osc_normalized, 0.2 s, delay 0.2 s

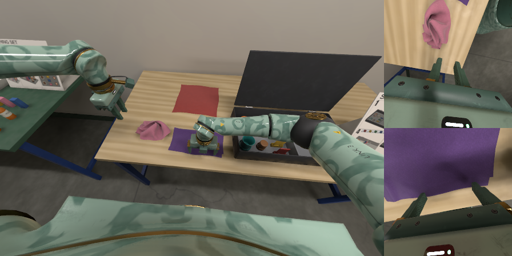R 392 -22 24, 0 -1 -100, -2 -100 1, 110. L 440 316 220, 0 0 -100, -100 3 0, 30. Base. Head 5 55. Camera 123 6 606, 57 5 -82, 9 -100 0

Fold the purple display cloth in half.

[0.127, 0.066, 0.044, 0.000, 0.000, 0.000, -1.00, 0.000, 0.000, 0.000, 0.000, 0.000, 0.000, 0.46, 0.000, 0.000, 0.000, 0.000, 0.000]
